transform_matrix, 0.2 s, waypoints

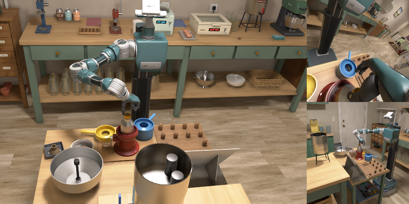R 475 -156 253, 0 1 -100, -57 82 0, 58, tips 18 7 124, 23 80 125, 7 80 125, -10 40 66, -21 39 59. Base. Camera 1783 -322 1209, -81 18 -56, 17 98 8
matrix: -0.822 -0.569 0.000 0.475 -0.569 0.822 0.006 -0.156 -0.004 0.005 -1.000 0.253; gripper: 0.058; thumb: 0.018 0.007 0.124; index: 0.023 0.080 0.125; middle: 0.007 0.080 0.125; ring: -0.010 0.040 0.066; little: -0.021 0.039 0.059
base: 0.000 0.000 0.000

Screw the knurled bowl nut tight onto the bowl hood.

matrix: -0.820 -0.572 -0.001 0.475 -0.572 0.820 0.011 -0.135 -0.005 0.010 -1.000 0.253; gripper: 0.042; thumb: 0.014 0.015 0.124; index: 0.023 0.080 0.126; middle: 0.006 0.080 0.125; ring: -0.010 0.040 0.065
